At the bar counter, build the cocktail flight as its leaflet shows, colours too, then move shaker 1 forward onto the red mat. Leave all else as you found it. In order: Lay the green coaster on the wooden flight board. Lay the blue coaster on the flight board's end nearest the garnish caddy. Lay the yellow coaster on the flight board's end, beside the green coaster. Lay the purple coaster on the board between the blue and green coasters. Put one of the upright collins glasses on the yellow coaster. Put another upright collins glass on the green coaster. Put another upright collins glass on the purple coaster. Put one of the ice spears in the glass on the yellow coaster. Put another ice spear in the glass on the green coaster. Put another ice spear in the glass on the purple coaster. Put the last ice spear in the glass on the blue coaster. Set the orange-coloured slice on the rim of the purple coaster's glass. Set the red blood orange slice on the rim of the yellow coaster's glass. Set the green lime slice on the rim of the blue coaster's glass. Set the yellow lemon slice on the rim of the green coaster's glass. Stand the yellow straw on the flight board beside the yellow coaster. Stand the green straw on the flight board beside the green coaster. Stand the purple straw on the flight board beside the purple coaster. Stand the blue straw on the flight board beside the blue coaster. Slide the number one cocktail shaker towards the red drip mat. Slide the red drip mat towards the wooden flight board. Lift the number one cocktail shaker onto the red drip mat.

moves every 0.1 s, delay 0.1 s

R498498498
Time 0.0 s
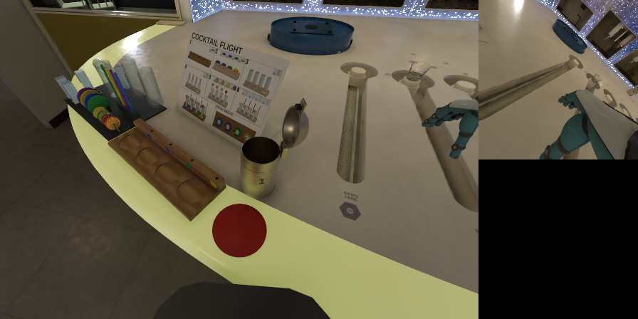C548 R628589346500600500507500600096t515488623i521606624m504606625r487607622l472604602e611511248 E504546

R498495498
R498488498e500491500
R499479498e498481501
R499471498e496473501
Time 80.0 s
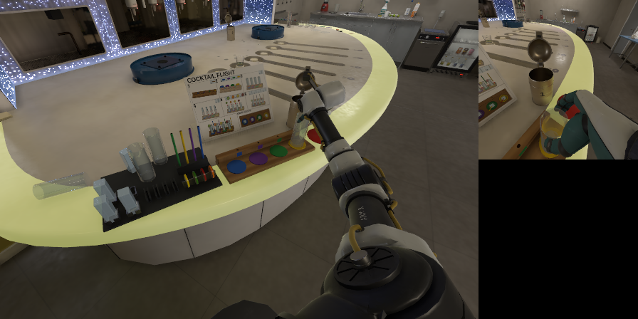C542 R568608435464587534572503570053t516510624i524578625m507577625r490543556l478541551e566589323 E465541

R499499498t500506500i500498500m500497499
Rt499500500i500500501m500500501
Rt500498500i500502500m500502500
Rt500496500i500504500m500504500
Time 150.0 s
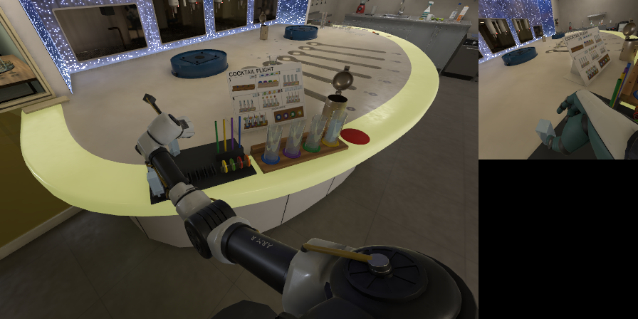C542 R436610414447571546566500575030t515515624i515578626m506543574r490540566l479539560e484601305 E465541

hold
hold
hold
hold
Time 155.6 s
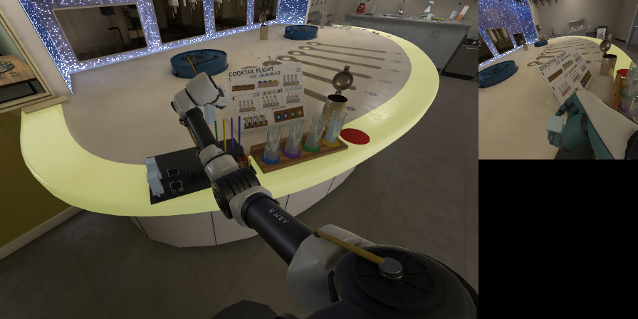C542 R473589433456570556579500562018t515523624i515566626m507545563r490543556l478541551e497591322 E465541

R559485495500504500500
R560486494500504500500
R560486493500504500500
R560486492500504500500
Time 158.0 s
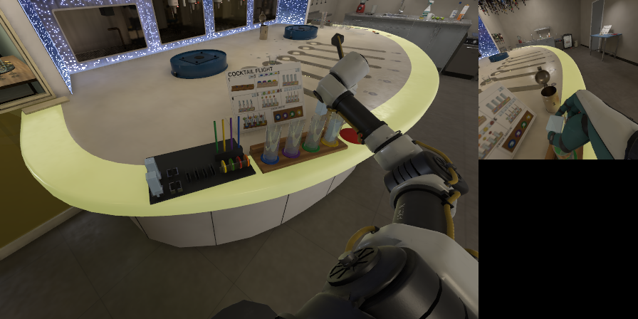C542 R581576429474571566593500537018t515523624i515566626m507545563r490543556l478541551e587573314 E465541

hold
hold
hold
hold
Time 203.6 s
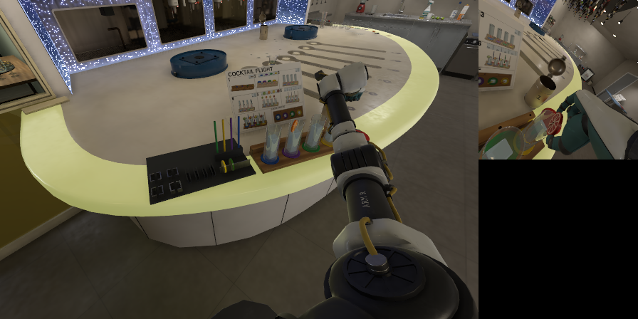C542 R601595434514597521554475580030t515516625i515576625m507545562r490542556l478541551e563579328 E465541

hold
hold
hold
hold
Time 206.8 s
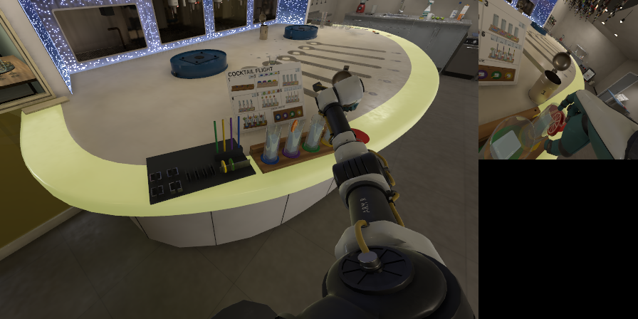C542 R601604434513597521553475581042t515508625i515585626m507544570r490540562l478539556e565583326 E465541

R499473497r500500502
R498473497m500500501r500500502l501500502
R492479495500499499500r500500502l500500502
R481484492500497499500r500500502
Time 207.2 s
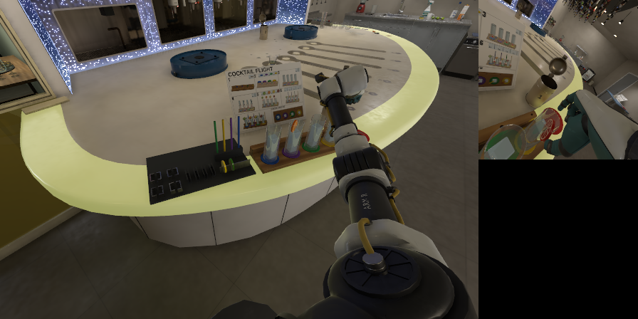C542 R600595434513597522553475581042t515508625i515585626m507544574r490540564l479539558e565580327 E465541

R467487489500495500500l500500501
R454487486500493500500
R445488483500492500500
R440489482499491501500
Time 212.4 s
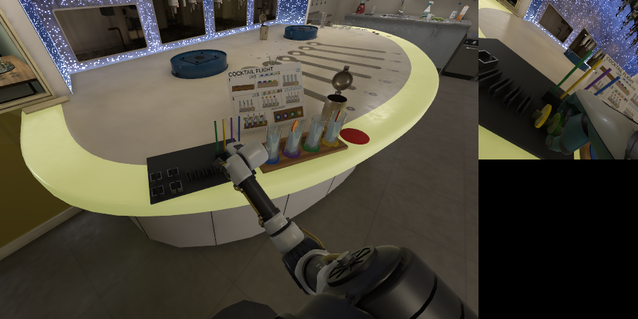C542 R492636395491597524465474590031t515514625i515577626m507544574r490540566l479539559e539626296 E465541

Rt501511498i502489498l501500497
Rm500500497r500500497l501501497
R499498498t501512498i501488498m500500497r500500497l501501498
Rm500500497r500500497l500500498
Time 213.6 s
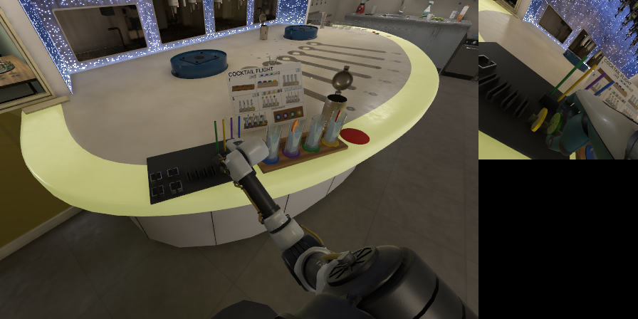C542 R492630395491597524465474590029t515516624i516575625m507544564r490541557l478541552e538625298 E465541

R504470499500509500500
R508467501500514500500r500502499
R514463503500518499500
R521461505500520499500
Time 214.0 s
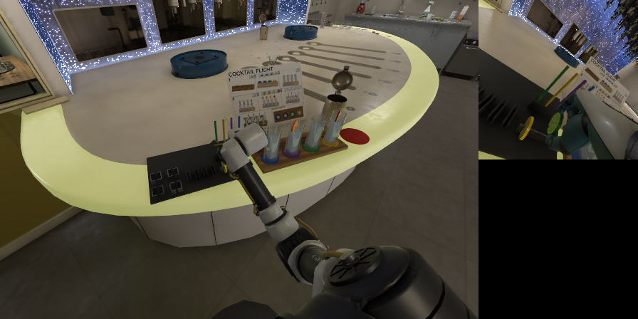C542 R494619396494597525479474594030t515516624i516575625m507545562r490542556l478542551e535623302 E465541

R527461507500521499500
R532461509500522500500
R535464510500521500500
R537467510500521500500
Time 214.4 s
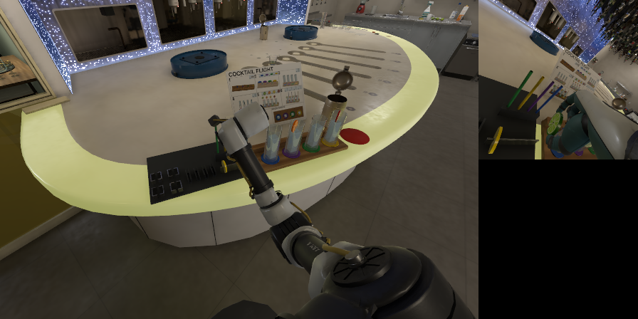C542 R506604399502597526506474596030t515516624i516575625m507545562r490543556l478542551e531618309 E465541

R538471511500521499500
R536475510500521499500
R533480509500521499500
R528485507500520499500
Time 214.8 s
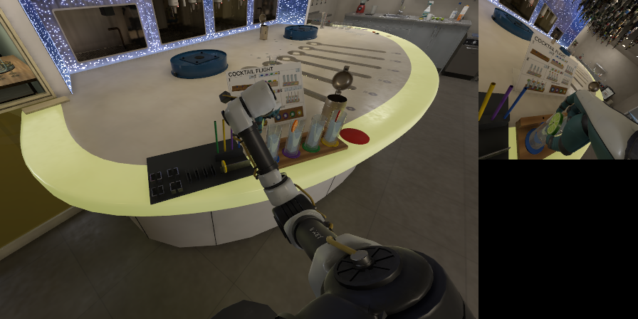C542 R521594404509597524533475591030t515516624i516575625m507545562r490543556l478542551e533610317 E465541

R520491505500517499500
R512497503500514499500
R505505500500509500500
R501509498
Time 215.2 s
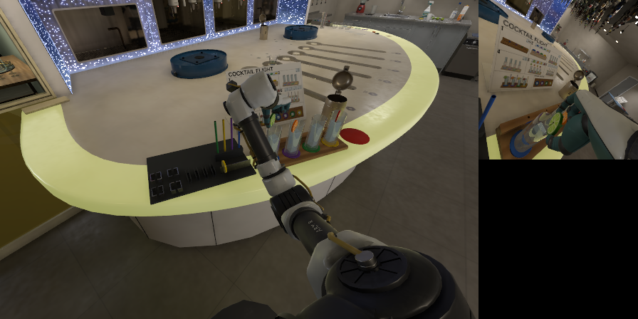C542 R528592406514597521552475582030t515516624i516575625m507545562r490543556l478542551e531606321 E465541

R500507498
hold
hold
hold
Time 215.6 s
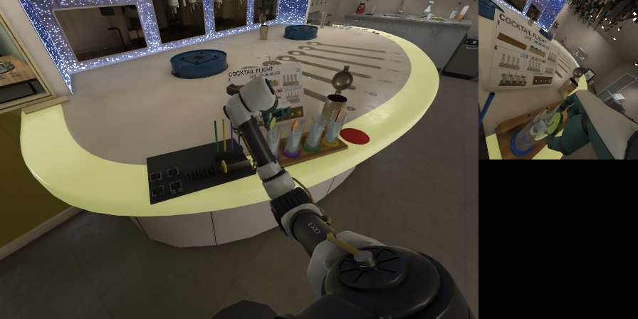C542 R528595406515597521554475581030t515516624i516575625m507545562r490543556l478542551e531607320 E465541

hold
hold
hold
R499503499501500500500t502512498i500488498
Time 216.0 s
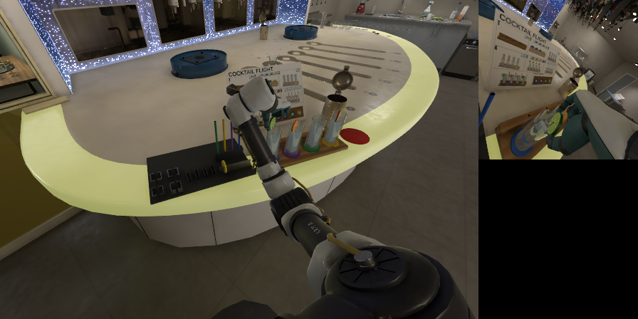C542 R528595406515597521554475581030t515516624i516575625m507545562r490543556l478542551e531607320 E465541

R499508500
R499513500501500500500
R500514499
R500514498
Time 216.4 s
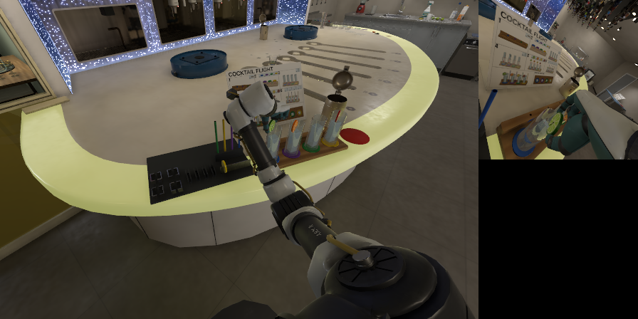C542 R528599406515597521554474580030t517516624i514575625m507545562r490543556l478542551e532609319 E465541

R500511498
R500508499t500511499
R499506499
hold
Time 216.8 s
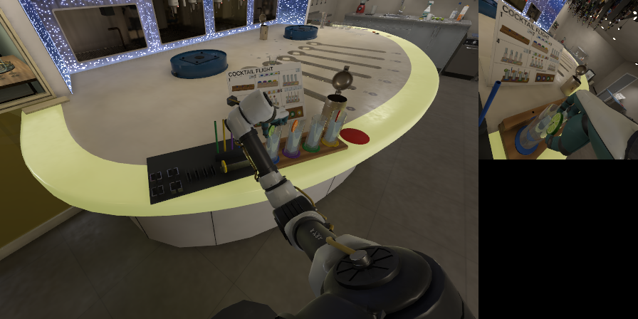C542 R528604406515597522554474580030t517515624i514575625m507545562r490543556l478542551e533611317 E465541

Rt499512498
hold
hold
Rt500506500i501494500
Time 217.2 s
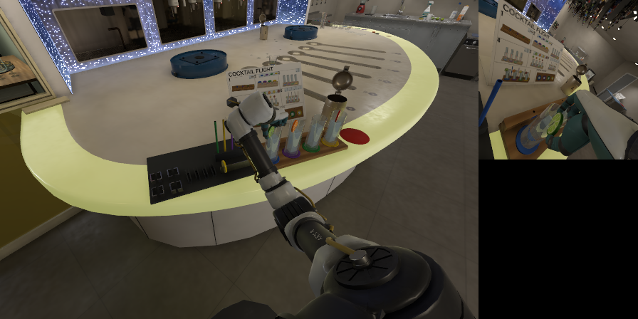C542 R528604406515597522554474580030t516515624i514575625m507545562r490543556l478542551e533611316 E465541

Rt501500500i500499500
Rt501498500i500502500
Rt500496500i500504500
Rt499492500i500509500m500499503r500499502l500499501
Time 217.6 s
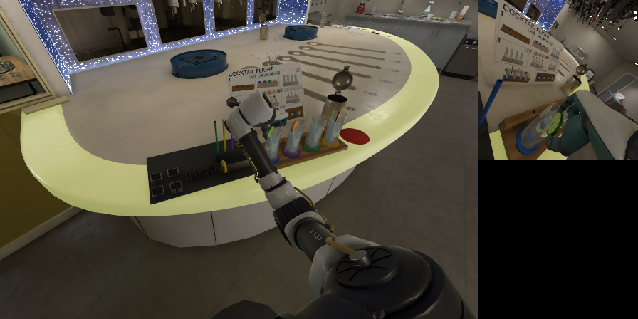C542 R528604406515597522554474580033t516514624i514577625m507545562r490543556l478542551e533611316 E465541

R500498498t499494500m500499506r500500504l500500503
Rt499497500i501505500m500500507r500499504l500499503
Ri501501500m500500506r500497504l501497504
R500491499t500501500m500500505r500498504l501498504
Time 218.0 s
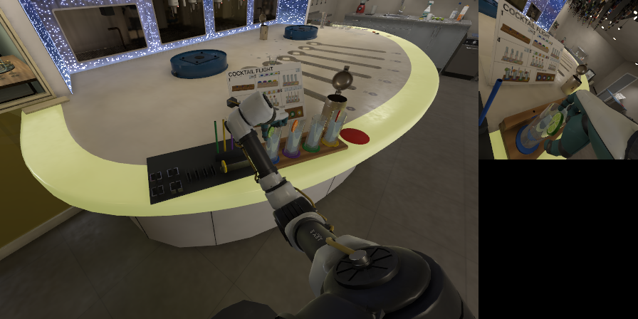C542 R528604406515597522554474580042t515507624i514586625m507544569r490542560l478541554e534611316 E465541

R500480499t500501500m500499504r500498504l501499503
R500473499500499500500r500500502
R499474498r500500502l500500502
R498481498500496500500
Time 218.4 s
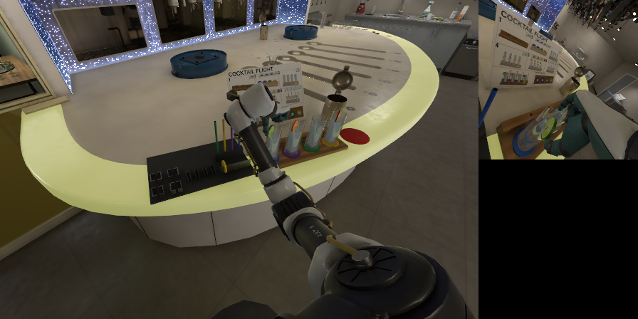C542 R528598406514597522553474581041t515508624i515585625m507543574r490540564l479539558e533609318 E465541

R496487497500491500500r500500502
R492494496500485500500
R485499493501481500500
R477505490501480500500
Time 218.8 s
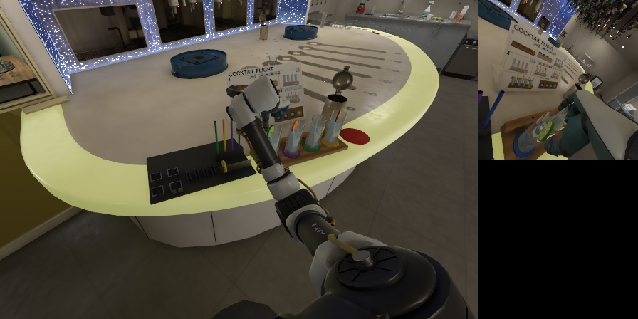C542 R526594406511597523541474587041t515508624i515585625m507543574r490540566l478539559e535608320 E465541

R468510487500479500500
R461516485500479500500
R456521483500479501500
R453526482500478501500
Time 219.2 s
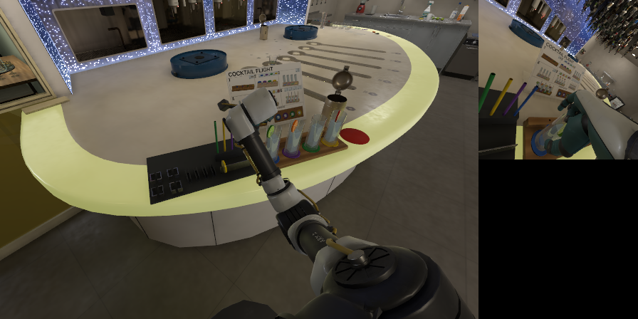C542 R513599401505596526515473595041t515508624i515585625m507543574r490540566l478539559e535613315 E465541

R453528482500478500500
R453531482500478500500
R455531483500479501500
R462530486500480501500
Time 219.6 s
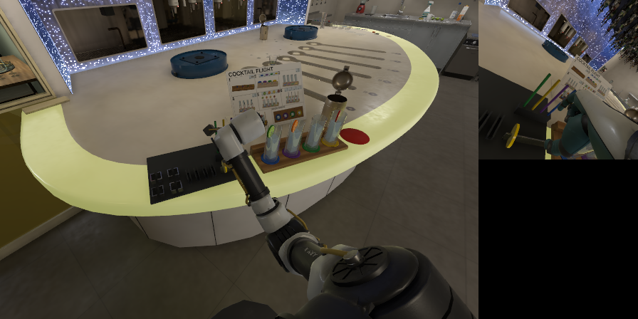C542 R494611395497597526486474595041t515508624i515585625m507543574r490540566l478539559e529621306 E465541

R473525491500483501500
R484521495500487500500
R493518497500492500500
R498513498
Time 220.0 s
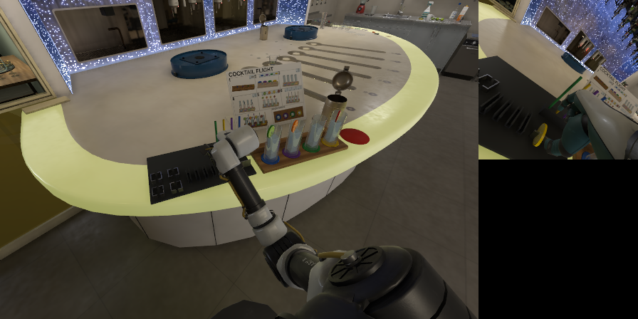C542 R484622392491597524466474590041t515508624i515585625m507543574r490540566l478539559e527625300 E465541

R500506498
hold
hold
hold
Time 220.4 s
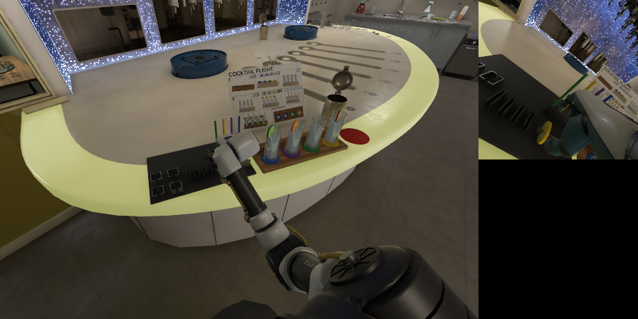C542 R484624392491597524465474590041t515508624i515585625m507543574r490540566l478539559e529626298 E465541

hold
hold
hold
R500505499
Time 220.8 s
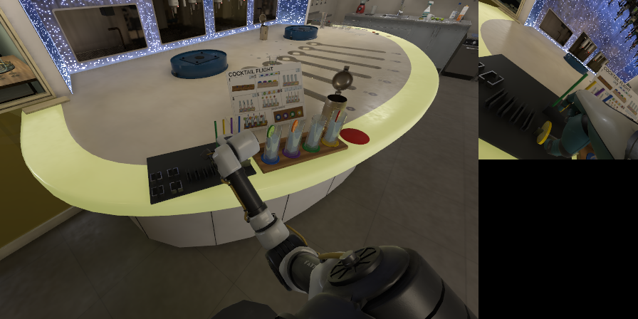C542 R484624392491597524465474590041t515508624i515585625m507543574r490540566l478539559e529626298 E465541

R500513499
R500520499
R500520499
R500518499
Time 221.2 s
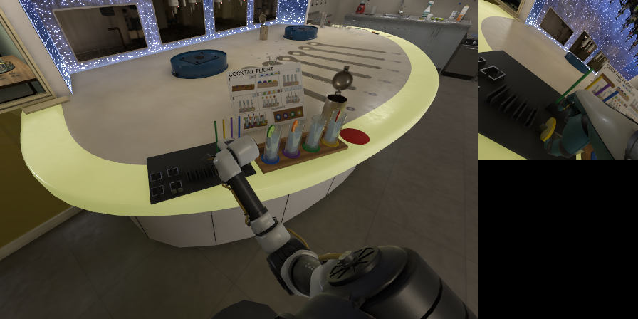C542 R484630392491597524465474590041t515508624i515585625m507543574r490540566l478539559e529627296 E465541

R499515498
R499508498
hold
hold
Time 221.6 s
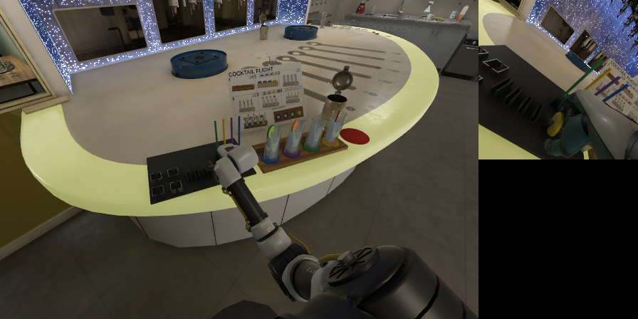C542 R484636392490597524465474590041t515508624i515585625m507543574r490540566l478539559e530628293 E465541

R500498499t500506500i500494500
Rt500512500i500488500
Rt500512500i500488500
Rt500510500i500493500
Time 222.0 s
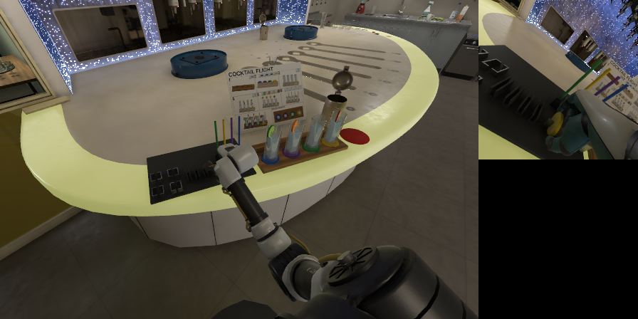C542 R484636392491597524465474590030t515516624i515578626m507543574r490540566l478539559e530628294 E465541

Rt500500499i501496500r500500499
Rt500504499i501492498m500500498r500501498l501501498
Rt501509499i502487498m500500497r500500497
Rt501511499i501489498m500500497r500500497l501500497
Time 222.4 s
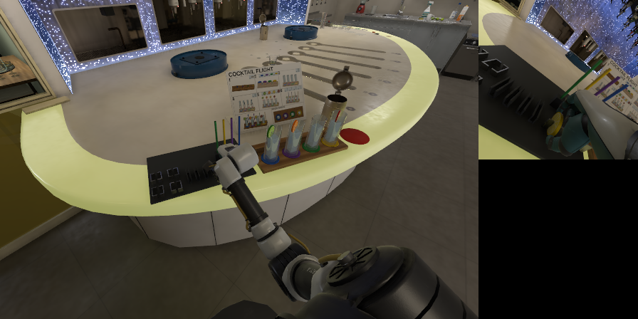C542 R484636392491597524465474590030t515515624i515576625m507543573r490540565l479539558e530628294 E465541

Rt501513498i501488498m500500497r500500497l500500498
Rm500500497r500500497l500500498
Rm500500497r500500497l500500498
Rt501512498m500500497r500500497l501501498
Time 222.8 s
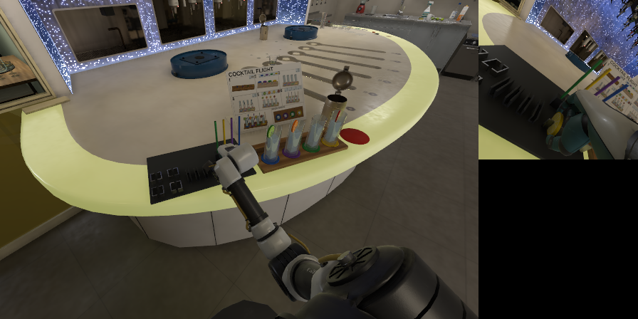C542 R484636392491597524465474590029t515516624i515576625m507543569r490540561l479540555e530628294 E465541

hold
Rt501512499m500500497r500501497l500501498
R499492499
R499482499
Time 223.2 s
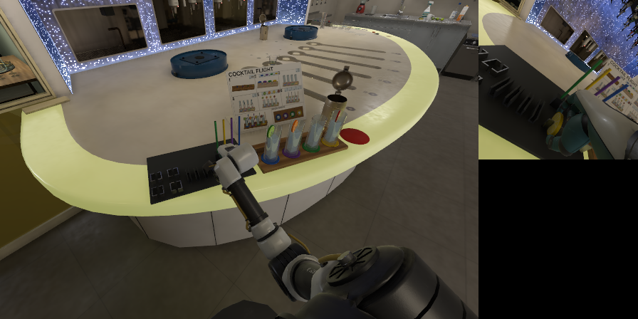C542 R484636392491597524465474590029t515516624i515576625m507543565r490541558l479541553e530628294 E465541

R501471499500501500500m500501498r499501499l500501499
R503466500500503500500
R508460504500506500500
R516455509500508500500m500501500r500502499l500500499
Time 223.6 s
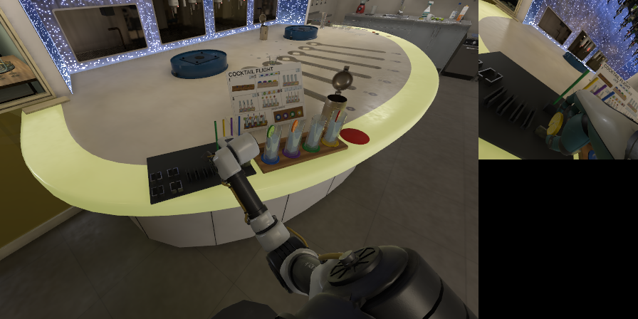C542 R485625393491597525467474591029t515516624i515575625m507544563r490541557l478542552e529626297 E465541

R524452513500511500500
R531452515500512499500
R536454517500513499500
R540457518500514500500
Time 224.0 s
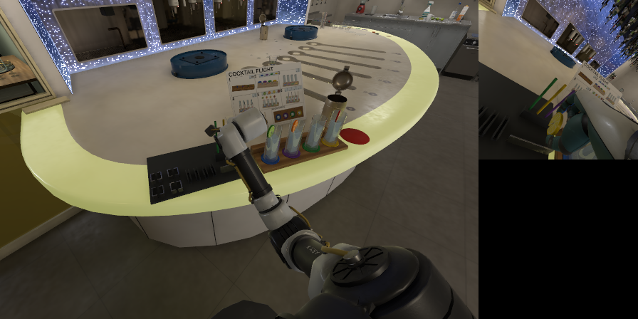C542 R495608398495597526481474595030t515516624i515575625m507545563r490543556l478542551e531620307 E465541

R542462519500515500500
R546465519500515500500
R549471519500516499500
R551476519500516499500
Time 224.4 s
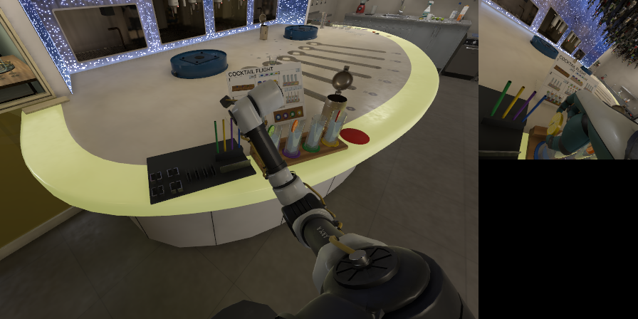C542 R513594406500597526500474597030t515516624i515575625m507545563r490543556l478542551e539609318 E465541

R553482519500516500500
R555486518501517500500
R556491517501517500500
R556495516500516499500
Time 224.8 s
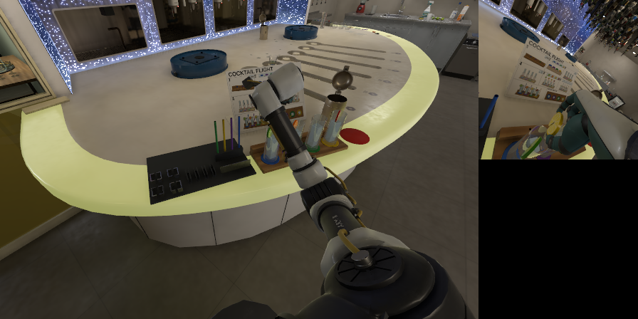C542 R534588414505597525522474594030t515516624i515575625m507545563r490543556l478542551e550600322 E465541

R556498515500515499500
R557501515501515499500
R556504513501514500500
R556506512500512500500
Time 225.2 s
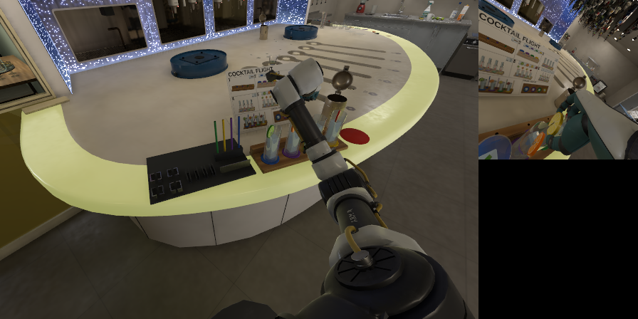C542 R557588420511597523541474588030t515516624i515575625m507545563r490543556l478542551e560593323 E465541

R549506509500510499500
R537506507501509499500
R523507503501506499500
R510510501
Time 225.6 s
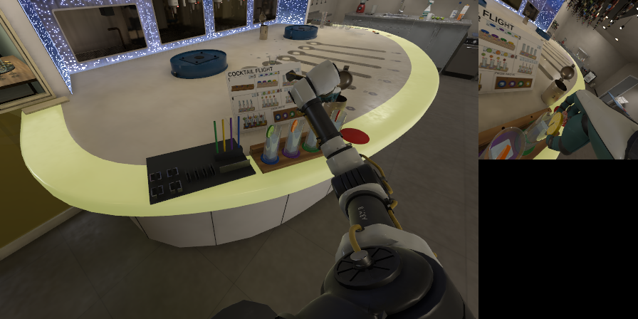C542 R574591424514597521552475581030t515516624i515575625m507545563r490543556l478542551e566589323 E465541

R502509499500501500500
R500505498
hold
hold
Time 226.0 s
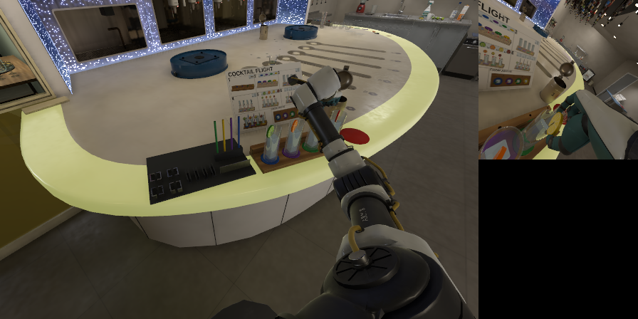C542 R576595424514597521554475581030t515516624i515575625m507545563r490543556l478542551e567589322 E465541

R499498499
hold
hold
hold
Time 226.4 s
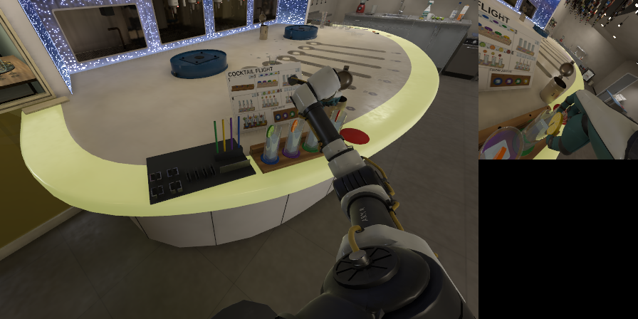C542 R576595425514597521553475581030t515516624i515575625m507545563r490543556l478542551e567590322 E465541

R500502499
R500506499501500500500
R500512499
R500514499
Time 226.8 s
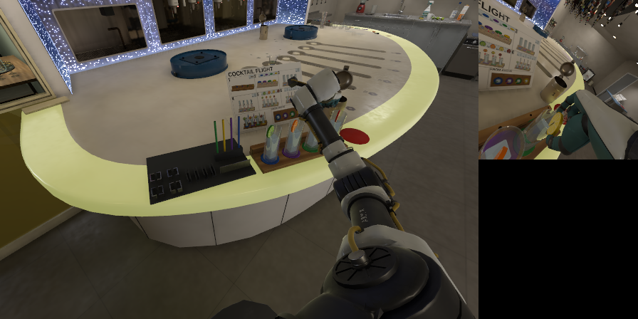C542 R576597425514597522553474580030t515516624i515575625m507545563r490543556l478542551e567590321 E465541

R500514499
R500512498
R500509498
R499505498
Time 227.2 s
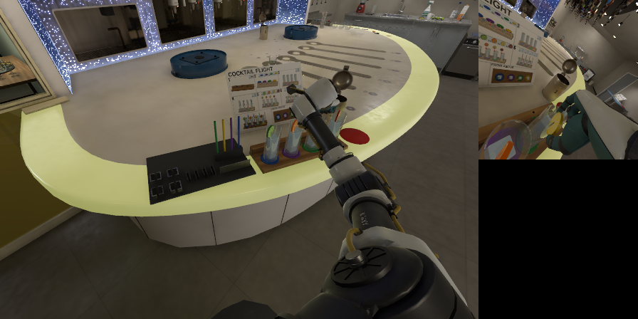C542 R577603425514597522553474580030t515516624i515575625m507545563r490543556l478542551e568592320 E465541

hold
hold
hold
R500499499t500506499i500494499
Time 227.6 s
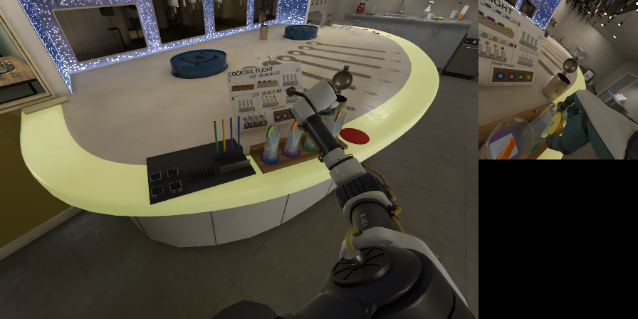C542 R576604425514597522553474580030t515516624i515576625m507545563r490543556l478542551e569593319 E465541

Rt499500500i500499500
Rt500498500i500502500
Rt500496500i500504500
Rt500492500i500509500m500499503r500499502l500499501
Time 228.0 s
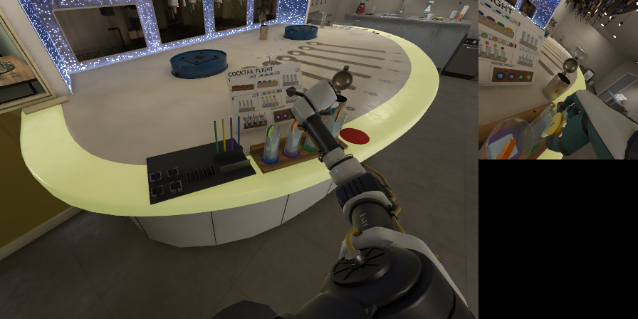C542 R577604425514597522553474580033t515514624i515577625m507545563r490543556l478542551e569593319 E465541

Rt500494500m500499507r500500504l501497503
Rt500497500m500498507r500499505l501498505
Rm500500506r500499503
R499491498m500500504r500497504l500500502
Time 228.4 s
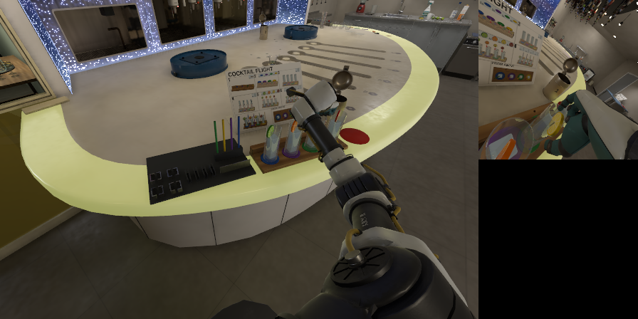C542 R577604425514597522553474580042t515508624i515586625m507543570r490542560l479539555e569593319 E465541

R499480498t500501500m500500503l500500502
R499473498r500499503
R498474498500499500500r500500502l501500502
R492479497499498500500r500500502
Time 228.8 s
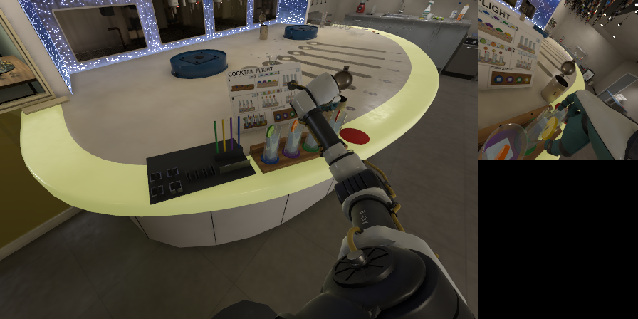C542 R576598425514597522553474580041t515508624i515586625m507543574r490540564l478539557e568591320 E465541

R481484494499497500500l500500502
R467487490499496500500
R454488487498494500500l500500501
R445488485498493500500
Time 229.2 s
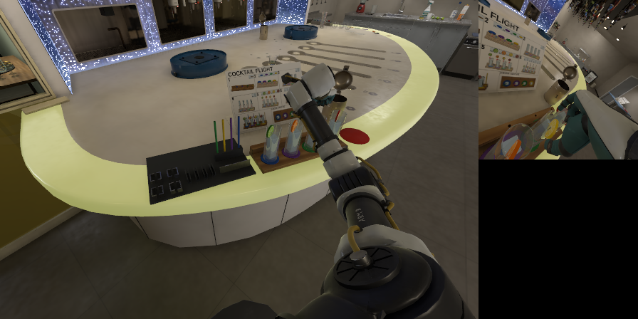C542 R568592423513597521550475583041t515508624i515586625m507543574r490540566l478539559e565591322 E465541

R440489484498493500500
R441491484497493500500
R441493484497492501500
R441494484497492501500
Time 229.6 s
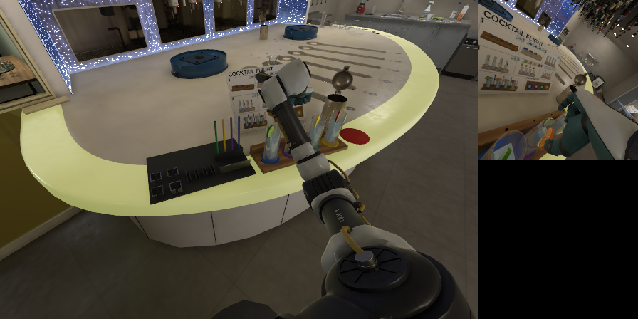C542 R545589417511598519541478588041t515508624i515586625m507543574r490540566l478539559e551596325 E465541

R440495483497492501500
R440495483497491500500
R441497483497491500500
R440498483497490501500
